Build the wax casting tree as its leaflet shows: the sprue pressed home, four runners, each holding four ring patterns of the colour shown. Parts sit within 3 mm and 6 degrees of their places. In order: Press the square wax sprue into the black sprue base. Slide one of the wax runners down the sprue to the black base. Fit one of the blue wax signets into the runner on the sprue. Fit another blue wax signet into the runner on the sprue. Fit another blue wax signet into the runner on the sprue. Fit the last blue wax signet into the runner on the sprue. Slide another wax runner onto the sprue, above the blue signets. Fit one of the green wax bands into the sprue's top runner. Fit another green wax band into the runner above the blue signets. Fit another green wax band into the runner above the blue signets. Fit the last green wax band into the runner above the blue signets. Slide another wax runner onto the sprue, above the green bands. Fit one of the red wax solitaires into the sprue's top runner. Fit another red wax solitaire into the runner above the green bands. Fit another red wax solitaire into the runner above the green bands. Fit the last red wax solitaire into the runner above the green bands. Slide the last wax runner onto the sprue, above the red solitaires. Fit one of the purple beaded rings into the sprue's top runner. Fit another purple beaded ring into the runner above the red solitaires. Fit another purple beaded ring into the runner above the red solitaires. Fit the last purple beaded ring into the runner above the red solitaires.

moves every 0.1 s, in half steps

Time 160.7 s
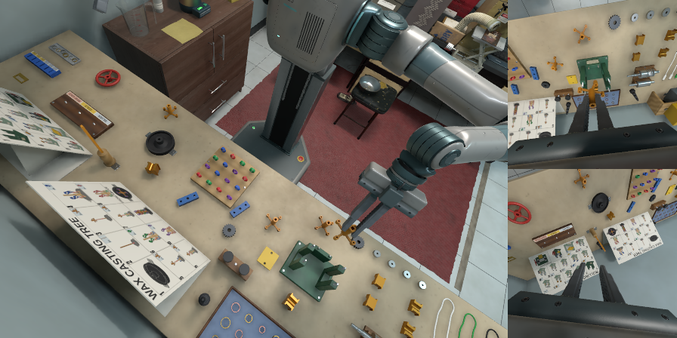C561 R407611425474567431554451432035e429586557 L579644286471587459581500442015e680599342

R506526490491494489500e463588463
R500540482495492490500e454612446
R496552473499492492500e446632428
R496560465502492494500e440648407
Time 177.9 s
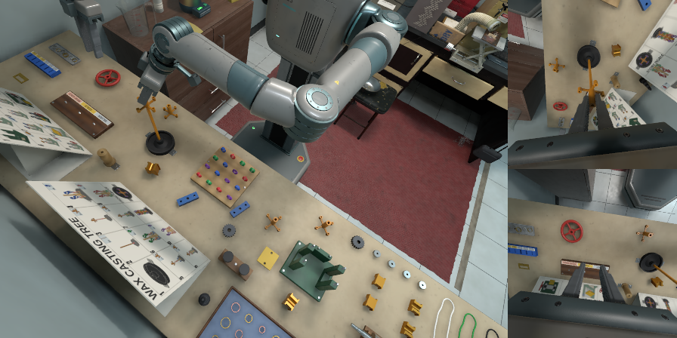C561 R383655434490598485581500442035e413602528 L436648382452587510482501402015e547597341

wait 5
L503530503
L503560503
L503590503
L504604501
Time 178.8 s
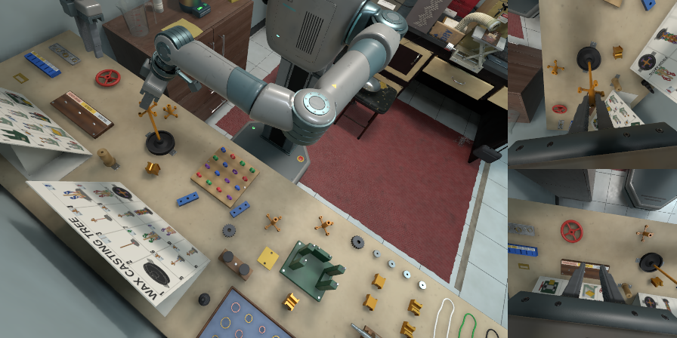C561 R384655434490598485581500442035e413602528 L436653382452587509482500402015e547601341

L504612501
L505616504
L505618504499500502500
L503618503
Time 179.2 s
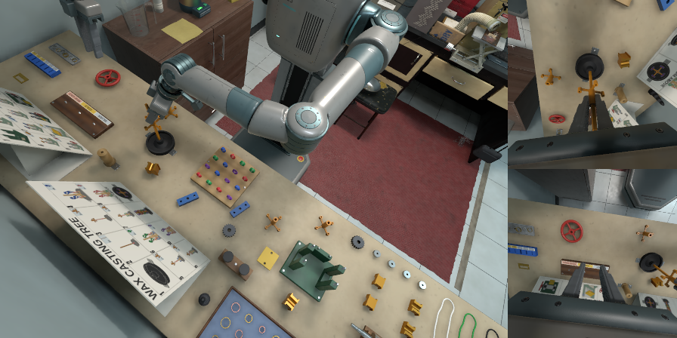C561 R383655434490598485581500442035e413602528 L436673382452587509482501402015e547612341

L503612503
L503604503
L503582503
L503558503
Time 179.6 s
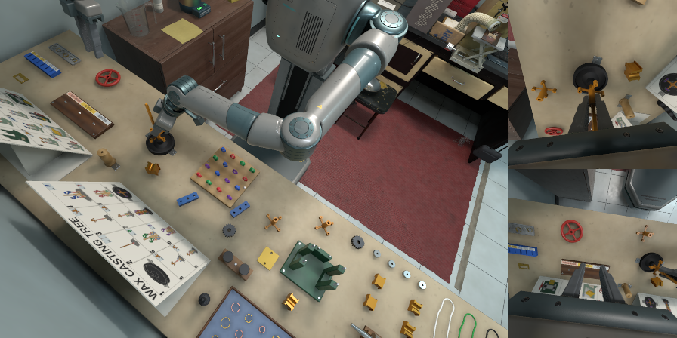C561 R384655434490598485581500442035e413602528 L436690382452587509481500402015e548622343

L503532503
hold
hold
L503504503
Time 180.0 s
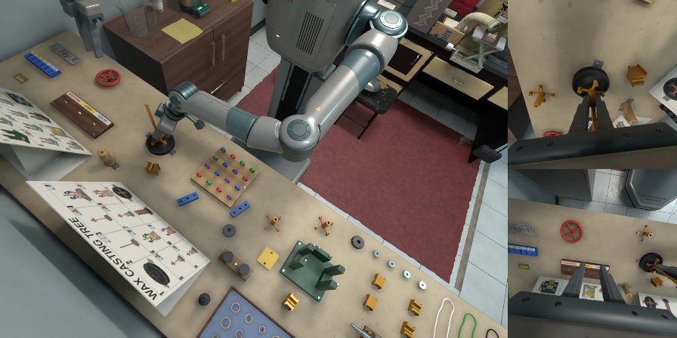C561 R384655434490598485581500442035e413602528 L436693382451587509482500402015e548625343

hold
hold
L503504503500500500520
hold
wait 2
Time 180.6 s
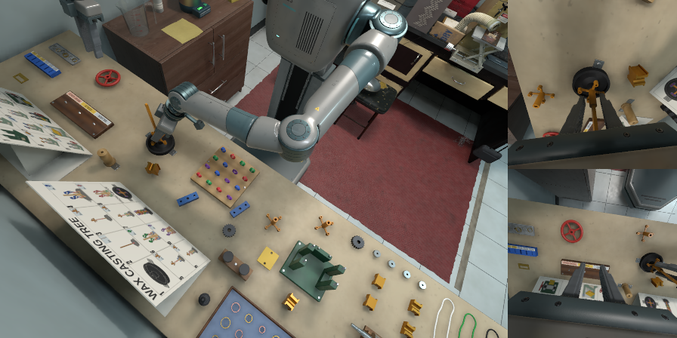C561 R383655434490598485581500442035e413602528 L435694382451587509482500402035e548625343

R518502491 L518492497
R540508474 L541478495
R570516449 L564464486500498500500
R599522427 L582450481
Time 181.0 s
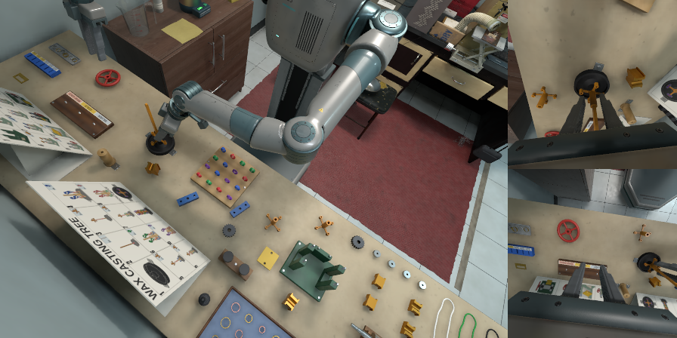C561 R388656431490598485581500442035e412603526 L440691381451587509482500402035e551623340

R619528412 L595434468501492498500
R628530404e478514390 L603418453501482496500e548476465
R633532403497500500500 L606404440501474493500e577446450
R633532403 L608396432501470493500
